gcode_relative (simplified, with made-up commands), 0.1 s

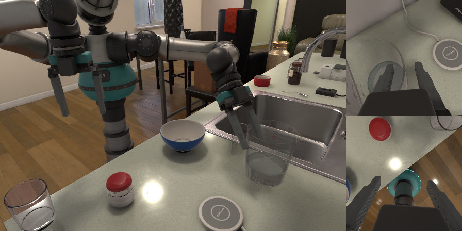R 399 32 213, 0 0 -100, 0 -100 0, 80. L 460 445 128, 61 26 -75, 30 -95 -8, 36. Camera 909 235 437, -89 3 -45, 6 100 -4

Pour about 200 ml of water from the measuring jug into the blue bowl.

T2 G91 G1 X2.8 Y1.7 Z-3.7
